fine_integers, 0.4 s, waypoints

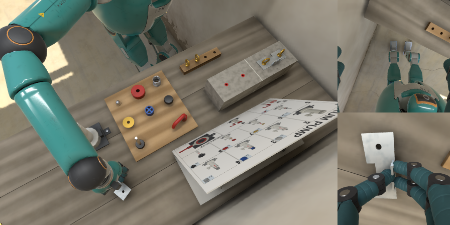R 444 -642 895, 0 0 -100, -2 100 0, 0, tips 0 -8 144, 12 6 146, -12 6 146. L 424 117 1176, 0 0 -100, 0 -100 0, 126, tips 0 75 145, 12 -74 147, -12 -74 147. Camera 601 -567 1568, -23 28 -93, 80 60 -1
44367,-64198,89507,-244,31373,-50,0,0,-752,14448,1152,609,14634,-1152,614,14606,42399,11690,117610,31415,-2,-13,12610,0,7514,14544,1151,-7408,14653,-1152,-7408,14653

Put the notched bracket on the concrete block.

45356,-60493,100278,4468,31005,-75,50,0,1288,13292,1152,-1191,13733,-1151,-1042,13794,42365,11735,117619,31412,2,-8,12610,0,7514,14544,1151,-7408,14653,-1151,-7409,14653
